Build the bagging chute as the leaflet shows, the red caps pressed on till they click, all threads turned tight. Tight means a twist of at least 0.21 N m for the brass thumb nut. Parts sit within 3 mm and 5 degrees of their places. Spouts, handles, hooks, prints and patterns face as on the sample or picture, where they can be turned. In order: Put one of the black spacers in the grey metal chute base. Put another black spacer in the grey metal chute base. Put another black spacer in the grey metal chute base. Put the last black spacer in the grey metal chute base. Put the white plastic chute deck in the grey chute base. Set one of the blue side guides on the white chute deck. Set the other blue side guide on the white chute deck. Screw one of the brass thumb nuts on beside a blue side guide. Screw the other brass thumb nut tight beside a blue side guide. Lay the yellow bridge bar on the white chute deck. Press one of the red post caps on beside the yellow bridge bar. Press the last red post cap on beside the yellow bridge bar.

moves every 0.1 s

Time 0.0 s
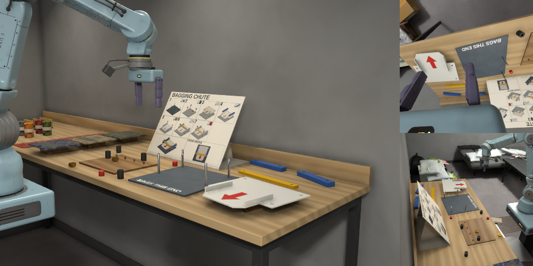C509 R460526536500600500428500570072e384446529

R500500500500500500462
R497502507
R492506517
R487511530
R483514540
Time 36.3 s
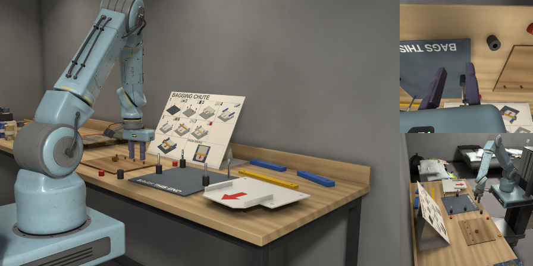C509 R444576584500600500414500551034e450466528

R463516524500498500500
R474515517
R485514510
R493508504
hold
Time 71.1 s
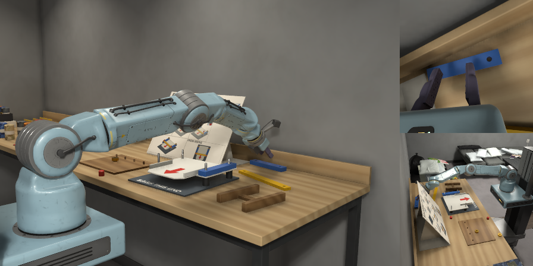C509 R569583628557569545558505419042e493533540

R505507503497493493500
hold
R500500500
hold
hold
hold
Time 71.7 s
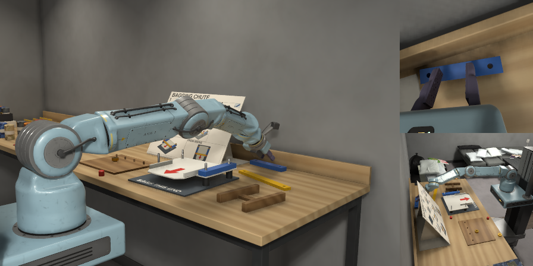C509 R570584629558567547563500422042e492536541

R500502500
R500504500
R500505500
R499505499
R499506499
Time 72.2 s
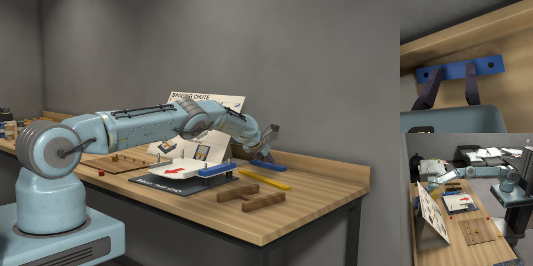C509 R569587629558567547563500422042e492536541

R500506500
R500506500
R500505500
R500500500
hold
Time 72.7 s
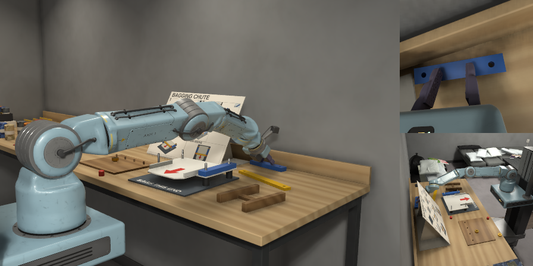C509 R570588629558567547563500422042e493537541

hold
hold
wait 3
R497501497499501501500
R493502493497501503500
R489503489495500505500
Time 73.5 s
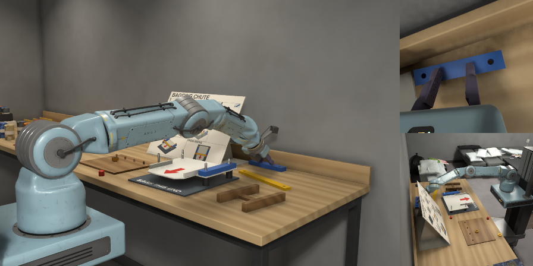C509 R568588627557569545562500422042e493534540

R487504486495500506500
R485505484494500507500
R483505482493500508500
R481506481493500508500
R480506480493500508500
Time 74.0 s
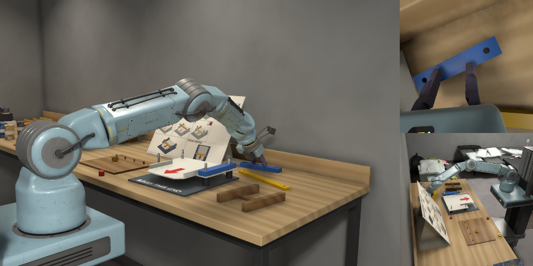C509 R561588620549578539562500422042e495522534

R480506479492500509500
R480506479491499509500
R480506480491499509500
R481506481492500509500
R482505482493500508500
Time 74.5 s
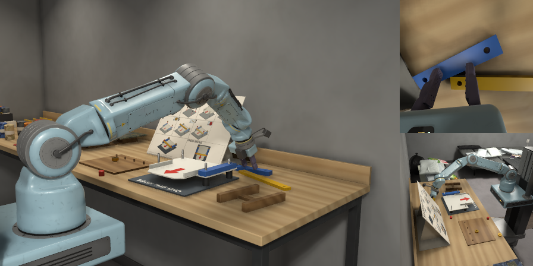C509 R550589609534590528562500422042e496512528

R483505483493500507500
R485505485493500506500
R487504487494499505500
R491504491496499504500
hold
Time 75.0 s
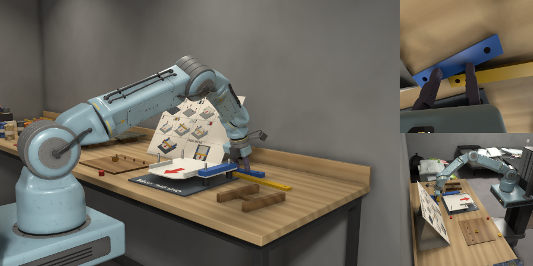C509 R543589601525595520563501422042e497508525

R499504499
hold
hold
R500496500499507502500
R499487500499515505500
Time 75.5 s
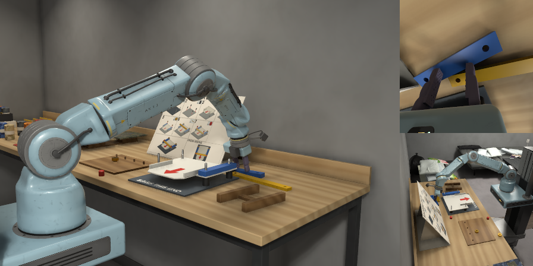C509 R542589601523595519560501420042e497508525

R497478502500523508500
R494476503501531511500
R489481506501535512500
R484487509500536511500
R481498511498535510500
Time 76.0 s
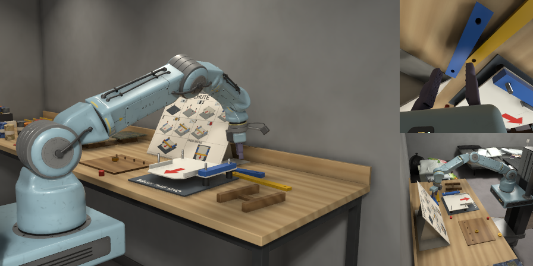C509 R537578604511599509500509400042e492507531

R481507511497535510500
R483514510497535509500
R486516508497531507500
R490516505497524505500
R494512503498516503500
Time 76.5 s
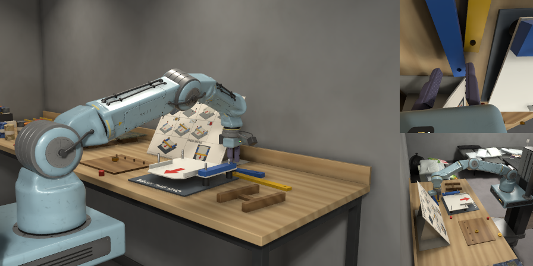C509 R529585608500600500447500415042e487516541

R497505501499509501500
R499502501
hold
hold
R501508500
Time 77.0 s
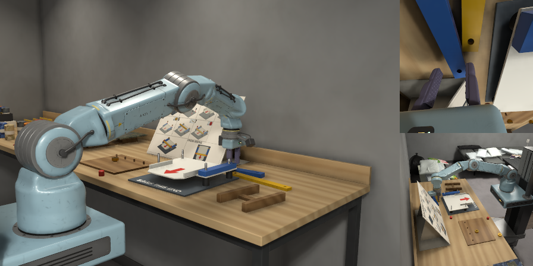C509 R529586609499600500442499418042e487518542

R501515501
R501517501
R500513501
R500507500
hold
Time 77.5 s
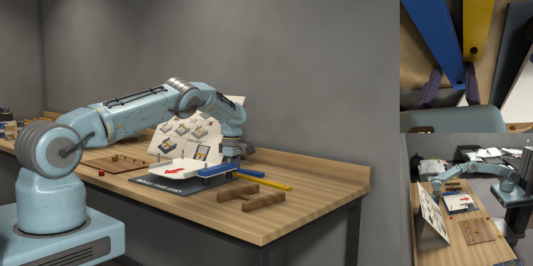C509 R529593609499600500442499418042e487522543

hold
hold
R500500500500499500460
R500500500500499500460
R500500500500500500461
hold
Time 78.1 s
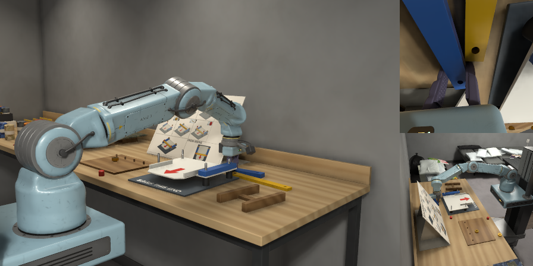C509 R529593609499600500443499418029e487522543

hold
hold
hold
hold
R500488500500504500500
R499474501500509500500
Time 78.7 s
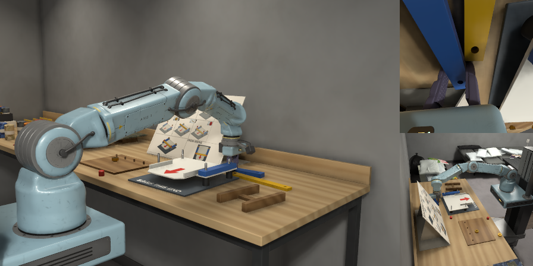C509 R529591609499600499441499419029e487521543

R493460502500519500500
R485455504500528500500
R477456506500533500500
R471464507500534500500e484468498
R467472508500534500500
